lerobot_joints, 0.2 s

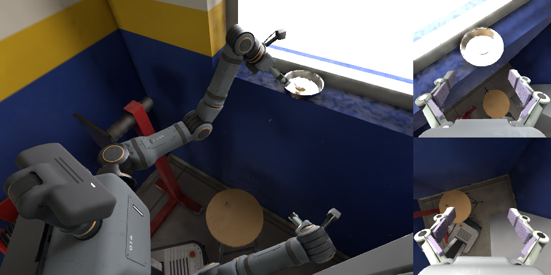R joints 45 -14 84 4 -108 162, 641 -59 1101, 32 29 -90, 50 -86 -11, 106. L joints 78 22 74 13 -111 -2, 668 397 1385, 66 10 -75, 15 -99 0, 106. Torso joints 787. Camera 353 -207 1895, 3 61 -79, 98 -17 -10
{"right_j1.pos": 45.5, "right_j2.pos": -14.4, "right_j3.pos": 83.6, "right_j4.pos": 4.3, "right_j5.pos": -108.3, "right_j6.pos": 162.0, "right_grip.pos": 100, "left_j1.pos": 78.4, "left_j2.pos": 22.1, "left_j3.pos": 74.2, "left_j4.pos": 12.8, "left_j5.pos": -111.2, "left_j6.pos": -2.0, "left_grip.pos": 100, "t1.pos": 786.8}

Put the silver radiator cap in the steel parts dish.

{"done": true}
